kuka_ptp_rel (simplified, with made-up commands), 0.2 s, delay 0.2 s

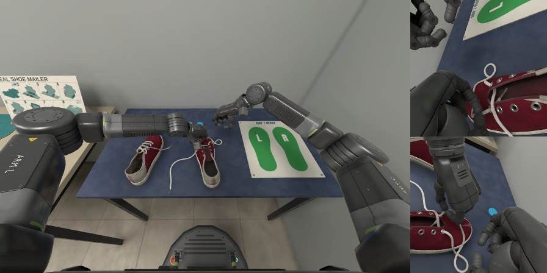R joints 72 32 -65 83 86 -66 -17, 545 -80 150, -8 4 -100, 48 88 0, 3, tips 17 34 106, 18 60 108, 6 43 74, -10 40 66, -21 39 60. L joints 88 29 -106 96 57 -41 32, 520 31 70, 10 9 -99, -65 76 1, 0, tips 18 -38 107, 20 -52 108, 7 -44 65, -10 -42 57, -22 -41 52. Torso joints 275. Base. Head 0 46. Camera 101 0 602, 66 0 -76, 0 -100 0

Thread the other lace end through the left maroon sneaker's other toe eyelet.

R: GRIP(3.0)
L: PTP_REL {A1 -0.18, A2 -0.18, A3 -0.27, A4 -0.76, A5 3.36, A6 1.54, A7 -5.27}
